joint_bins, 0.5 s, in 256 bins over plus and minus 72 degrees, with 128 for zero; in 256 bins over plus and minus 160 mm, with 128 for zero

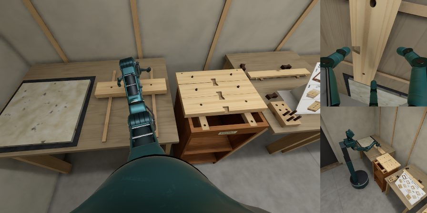R joints -12 47 68 -11 -68 -147, 701 138 107, 17 22 -96, -95 29 -10, 124, tips 0 -71 152, 61 35 152, -61 35 152. Torso joints 633. Base. Camera 103 -4 698, 58 -3 -82, -6 -100 0

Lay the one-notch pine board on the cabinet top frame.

122 131 114 126 140 100 214 128 128 128 128 128 128 128 128 128 128 128 128 128
